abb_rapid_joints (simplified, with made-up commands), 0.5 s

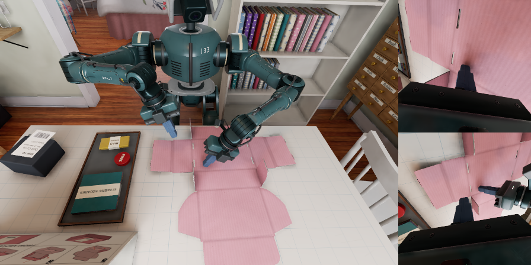R joints 102 34 -85 96 103 -79 60, 488 -58 127, 15 34 -93, -9 94 33, 0. L joints 89 32 -89 83 107 -68 50, 535 58 16, 3 -48 -88, -4 88 -48, 0. Torso joints 266. Base. Camera 902 3 584, -67 4 -74, 3 100 3
T_ROB_R: MoveAbsJ [102.2,33.8,-84.8,96.2,102.8,-78.8,60.0], v10, fine, tool0;
T_ROB_R: g_MoveTo 0.0;
T_ROB_L: MoveAbsJ [89.0,32.0,-89.0,82.6,106.6,-67.6,49.8], v10, fine, tool0;
T_ROB_L: g_MoveTo 0.0;
Set_torso [265.9];
Set_base [0.0,0.0,0.0];

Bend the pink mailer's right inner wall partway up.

T_ROB_R: MoveAbsJ [102.4,38.0,-87.0,97.5,100.5,-82.4,57.1], v150, fine, tool0;
T_ROB_R: g_MoveTo 0.1;
T_ROB_L: MoveAbsJ [88.5,31.6,-89.5,82.2,106.2,-67.3,49.7], v20, fine, tool0;
Set_base [-0.2,-0.1,0.0];
